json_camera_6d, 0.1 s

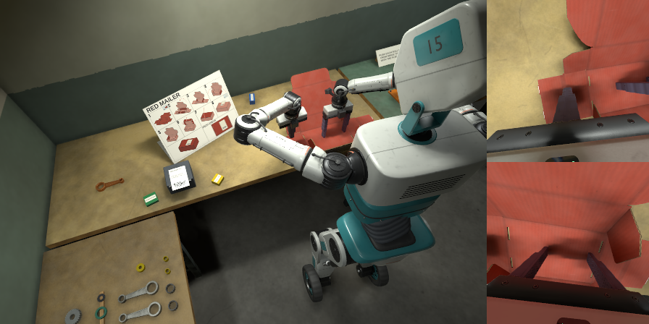R 457 -152 1420, 10 67 73, 96 -27 11, 99. L 234 -132 1368, 15 45 88, 94 -33 1, 0. Base. Camera 1895, -7 -60 -80
{"right": {"position": [0.457, -0.152, 1.420], "rotation": [-0.272, -0.689, 0.672, 0.957, -0.269, 0.112], "gripper": 0.099}, "left": {"position": [0.234, -0.132, 1.368], "rotation": [-0.292, -0.830, 0.476, 0.945, -0.327, 0.010], "gripper": 0.000}, "base": [0.000, 0.000, 0.000]}

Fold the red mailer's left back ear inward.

{"right": {"position": [0.460, -0.142, 1.430], "rotation": [-0.273, -0.679, 0.682, 0.956, -0.273, 0.110], "gripper": 0.100}, "left": {"position": [0.201, -0.158, 1.398], "rotation": [-0.295, -0.844, 0.449, 0.953, -0.292, 0.076], "gripper": 0.000}, "base": [0.000, 0.000, 0.000]}
